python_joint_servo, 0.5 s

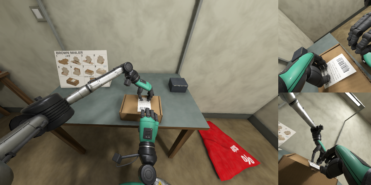R joints 3 21 -59 121 -87 -63 89, 418 -3 913, 89 4 -46, 46 -11 88, 15, tips 15 31 124, 21 62 125, 4 62 125, -13 63 122, -27 65 109. L joints 75 19 -66 67 94 -73 -48, 551 -12 892, -7 0 -100, -4 100 0, 25, tips 15 -27 124, 21 -67 125, 4 -67 125, -12 -67 121, -27 -69 110. Torso joints 240. Base. Camera 143 4 1300, 75 4 -66, 4 -100 -1
right.servo_j([0.058, 0.369, -1.026, 2.118, -1.527, -1.102, 1.554])
right.gripper.move(0.015)
right.move_thumb(0.015, 0.031, 0.124)
right.move_index(0.021, 0.062, 0.125)
right.move_middle(0.004, 0.062, 0.125)
right.move_ring(-0.013, 0.063, 0.122)
right.move_little(-0.027, 0.065, 0.109)
left.servo_j([1.317, 0.336, -1.149, 1.170, 1.636, -1.278, -0.829])
left.gripper.move(0.025)
left.move_thumb(0.015, -0.027, 0.124)
left.move_index(0.021, -0.067, 0.125)
left.move_middle(0.004, -0.067, 0.125)
left.move_ring(-0.012, -0.067, 0.121)
left.move_little(-0.027, -0.069, 0.110)
torso.move(0.240)
base.move(0.000, 0.000, 0.000)

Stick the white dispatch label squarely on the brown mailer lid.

right.servo_j([0.054, 0.368, -1.030, 2.120, -1.532, -1.104, 1.552])
right.move_index(0.022, 0.061, 0.125)
right.move_ring(-0.013, 0.063, 0.121)
left.servo_j([1.313, 0.325, -1.158, 1.145, 1.634, -1.284, -0.837])
left.gripper.move(0.031)
left.move_index(0.021, -0.068, 0.125)
left.move_middle(0.004, -0.078, 0.129)
